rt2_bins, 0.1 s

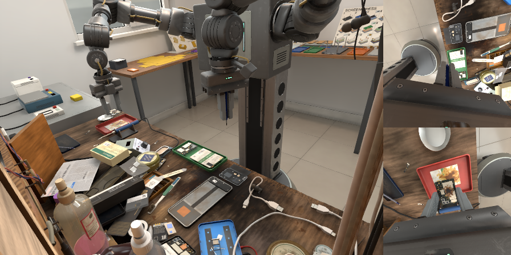R 532 -289 85, 0 1 -100, -100 1 0, 43. L 429 229 157, 0 0 -100, 91 -41 0, 8. Base. Camera 861 596 425, -57 -68 -47, -72 68 -11

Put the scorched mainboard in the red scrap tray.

0 128 125 128 127 128 129 169 128 128 128 128 128 128 255 128 128 128
